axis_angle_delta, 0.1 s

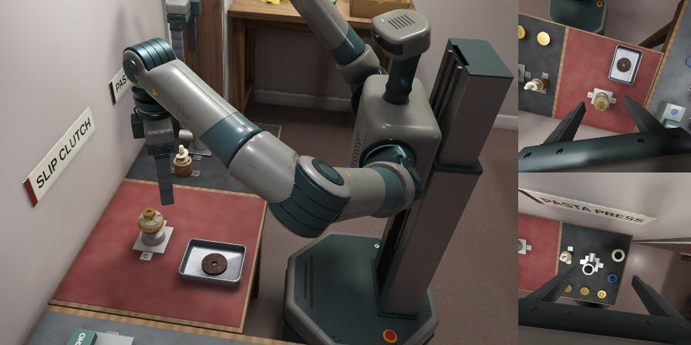R 612 -38 253, 0 0 -100, 0 -100 0, 128. L 565 386 185, 1 0 -100, -35 94 0, 90. Base. Camera 330 1034 770, 5 -77 -64, -99 -10 4

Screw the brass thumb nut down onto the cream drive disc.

right position: 0.1 0.0 0.0
left position: -1.4 0.1 0.3; rotation: -0.01 1.00 0.03 0.4
base: 0.0 0.0 0.0
